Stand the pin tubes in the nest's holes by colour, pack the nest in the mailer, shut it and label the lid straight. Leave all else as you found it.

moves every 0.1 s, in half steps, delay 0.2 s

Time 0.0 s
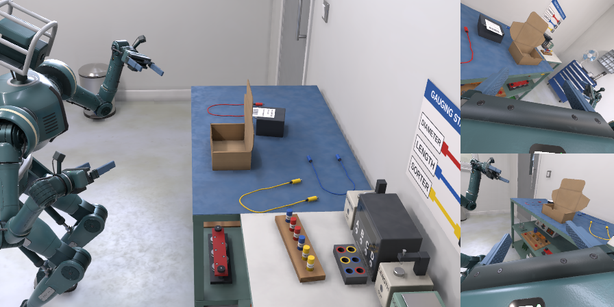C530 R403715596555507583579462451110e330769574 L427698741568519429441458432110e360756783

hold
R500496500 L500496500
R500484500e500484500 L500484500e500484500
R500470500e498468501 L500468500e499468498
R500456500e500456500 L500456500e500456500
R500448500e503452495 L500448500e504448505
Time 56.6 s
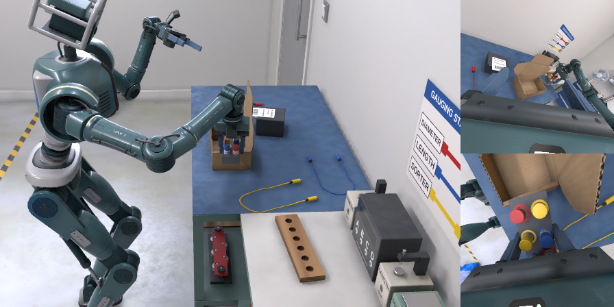C530 R503719629501599514600500496058e454688570 L468669736577519439451458424110e396727768

R463496607500490500500e520500563
R464496606502490499500e520500569
R469496605503492500500
R487502595501492502500
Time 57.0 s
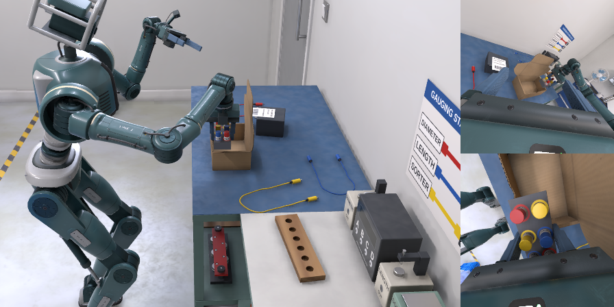C530 R496719649500599514600500502058e458688580 L468669736577519439451458424110e396727768

R507506582500494500500
R512504550500496500500
hold
hold
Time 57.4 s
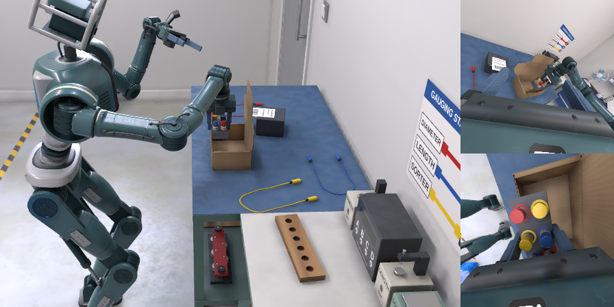C530 R494720668499599514600500507058e461687595 L468669736577519439451458424110e396727768

R499498498502500499500
hold
hold
hold
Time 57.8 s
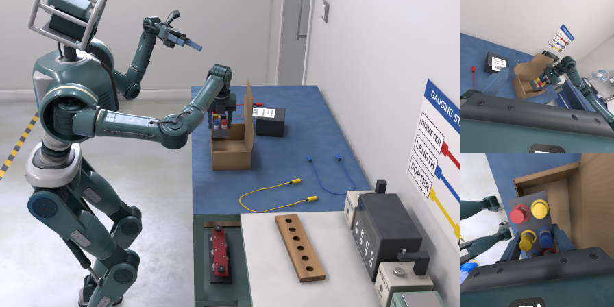C530 R495720669499599514600500508058e461687598 L468669736577519439451458424110e396727768

R527514499
R548534500
R541552500498500501500
R518562501
R504568499
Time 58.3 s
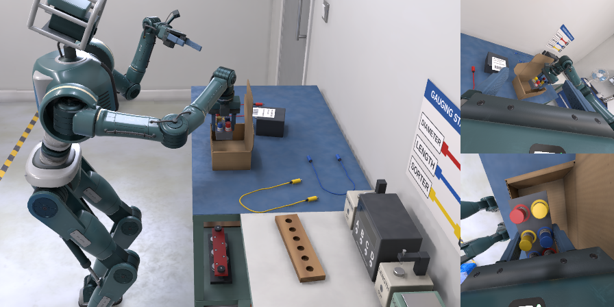C530 R501725669499599514600500508058e461688601 L468669736577519439451458424110e396727768

R500568500
R500556500
R500542500
R500530500
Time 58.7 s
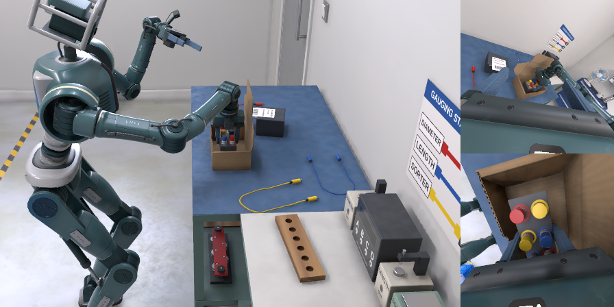C530 R502737669499599514600500508058e460693601 L468669736577519439451458424110e396727768

R500526500500500500514
R500516500500500500509
hold
hold
